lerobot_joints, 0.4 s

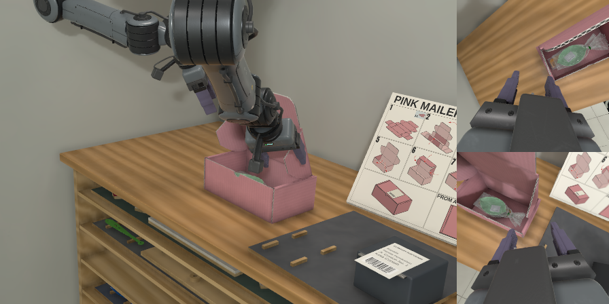R joints -41 31 -25 114 13 -21 -6, 265 -190 169, 68 22 -70, 51 -83 23, 72. L joints 2 37 -73 120 49 -69 -13, 308 117 221, 49 -3 -87, -59 -75 -30, 56. Torso joints 699. Base. Camera -646 -1022 603, 63 70 -33, 75 -66 4
{"right_j1.pos": -41.5, "right_j2.pos": 30.7, "right_j3.pos": -25.4, "right_j4.pos": 113.8, "right_j5.pos": 12.9, "right_j6.pos": -20.6, "right_j7.pos": -6.1, "right_grip.pos": 77, "left_j1.pos": 1.7, "left_j2.pos": 36.8, "left_j3.pos": -72.8, "left_j4.pos": 119.7, "left_j5.pos": 49.3, "left_j6.pos": -68.9, "left_j7.pos": -13.2, "left_grip.pos": 59, "t1.pos": 698.9, "forward.pos": 0.0, "left.pos": 0.0, "turn_left.pos": 0.0}

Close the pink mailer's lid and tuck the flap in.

{"right_j1.pos": -37.6, "right_j2.pos": 38.7, "right_j3.pos": -25.2, "right_j4.pos": 114.3, "right_j5.pos": 3.3, "right_j6.pos": -20.5, "right_j7.pos": -6.6, "right_grip.pos": 81, "left_j1.pos": -11.0, "left_j2.pos": 20.9, "left_j3.pos": -36.5, "left_j4.pos": 119.7, "left_j5.pos": 9.8, "left_j6.pos": -82.4, "left_j7.pos": -27.4, "left_grip.pos": 59, "t1.pos": 698.3, "forward.pos": -0.1, "left.pos": 0.0, "turn_left.pos": 0.0}
